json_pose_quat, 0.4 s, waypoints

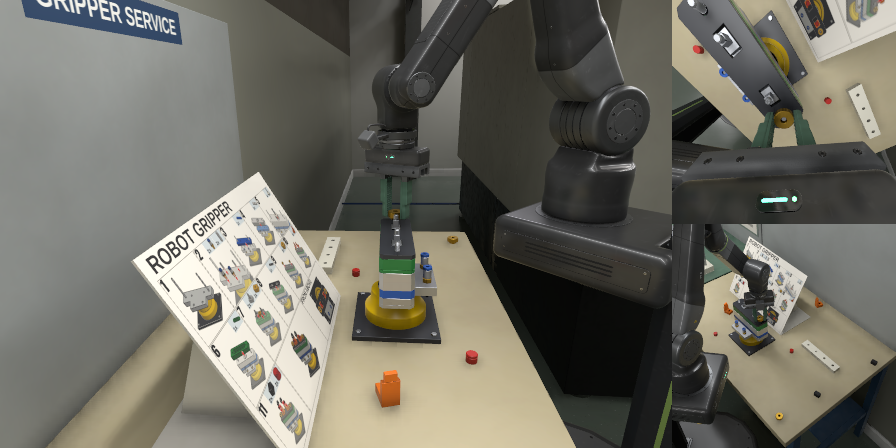R 260 310 967, 0 0 -100, 95 30 0, 27. Base. Camera -294 848 1201, 77 -55 -32, -59 -81 -3
{"arm": {"position": [0.260, 0.310, 0.967], "rotation": [0.000, 0.591, 0.807, 0.000], "gripper": 0.027}, "base": [0.000, 0.000, 0.000]}

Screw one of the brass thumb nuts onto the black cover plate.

{"arm": {"position": [0.259, 0.310, 0.965], "rotation": [0.000, 0.738, 0.675, 0.001], "gripper": 0.042}}
